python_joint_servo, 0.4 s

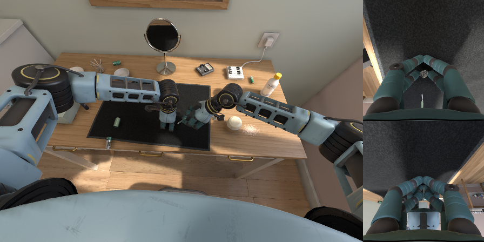R joints 57 36 -81 99 -99 53 56, 435 9 68, 0 57 -82, -100 0 1, 0, tips 19 -7 131, 19 6 130, -19 8 131, -19 -8 131. L joints 77 28 -107 94 -105 72 72, 436 99 20, 0 7 -100, 100 0 0, 0, tips 19 6 131, 19 -6 132, -19 -16 131, -19 17 131. Torso joints 685. Base. Head 6 60. Camera 120 7 618, 49 5 -87, 10 -100 0
right.servo_j([0.991, 0.622, -1.410, 1.726, -1.724, 0.932, 0.969])
right.gripper.move(0.000)
right.move_thumb(0.019, -0.007, 0.131)
right.move_index(0.019, 0.006, 0.130)
right.move_middle(-0.019, 0.008, 0.131)
right.move_ring(-0.019, -0.008, 0.131)
left.servo_j([1.350, 0.481, -1.869, 1.649, -1.840, 1.264, 1.254])
left.gripper.move(0.000)
left.move_thumb(0.019, 0.006, 0.131)
left.move_index(0.019, -0.006, 0.132)
left.move_middle(-0.019, -0.016, 0.131)
left.move_ring(-0.019, 0.017, 0.131)
torso.move(0.685)
base.move(0.000, 0.000, 0.000)
head.move(0.098, 1.051)

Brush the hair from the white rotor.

right.servo_j([0.982, 0.569, -1.425, 1.691, -1.761, 0.914, 0.994])
right.move_thumb(0.019, -0.005, 0.130)
right.move_index(0.019, 0.003, 0.129)
right.move_middle(-0.019, 0.003, 0.129)
right.move_ring(-0.019, -0.003, 0.129)
left.servo_j([1.350, 0.481, -1.870, 1.648, -1.840, 1.264, 1.251])
left.move_thumb(0.019, 0.000, 0.129)
left.move_index(0.019, 0.003, 0.128)
left.move_middle(-0.019, -0.008, 0.129)
left.move_ring(-0.019, 0.009, 0.129)
